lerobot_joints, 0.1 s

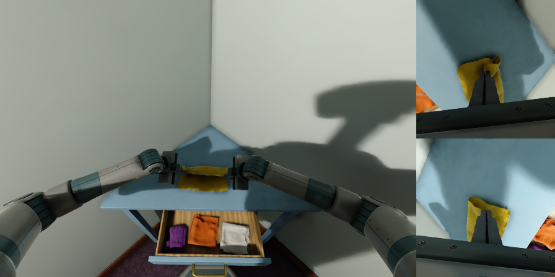R joints 33 34 -66 112 -150 70 -23, 546 -88 855, 37 27 -89, -93 5 -38, 2. L joints 36 38 -65 108 -142 64 -35, 566 117 853, 34 -31 -89, 93 -7 37, 2. Torso joints 873. Base. Head 0 49. Camera 134 0 1596, 66 0 -75, 0 -100 0
{"right_j1.pos": 33.4, "right_j2.pos": 34.3, "right_j3.pos": -65.7, "right_j4.pos": 111.7, "right_j5.pos": -150.0, "right_j6.pos": 69.9, "right_j7.pos": -22.8, "right_grip.pos": 1, "left_j1.pos": 35.5, "left_j2.pos": 37.8, "left_j3.pos": -65.1, "left_j4.pos": 107.9, "left_j5.pos": -141.6, "left_j6.pos": 63.9, "left_j7.pos": -34.8, "left_grip.pos": 2, "t1.pos": 873.2, "forward.pos": 0.0, "left.pos": 0.0, "turn_left.pos": 0.0, "pan.pos": 0.0, "tilt.pos": 48.6}

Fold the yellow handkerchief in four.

{"right_j1.pos": 31.5, "right_j2.pos": 34.9, "right_j3.pos": -66.1, "right_j4.pos": 113.5, "right_j5.pos": -151.9, "right_j6.pos": 69.5, "right_j7.pos": -21.8, "right_grip.pos": 0, "left_j1.pos": 33.7, "left_j2.pos": 38.9, "left_j3.pos": -65.2, "left_j4.pos": 109.4, "left_j5.pos": -142.6, "left_j6.pos": 62.5, "left_j7.pos": -34.4, "left_grip.pos": 4, "t1.pos": 873.1, "forward.pos": 0.0, "left.pos": 0.1, "turn_left.pos": 0.0, "pan.pos": 0.0, "tilt.pos": 48.6}
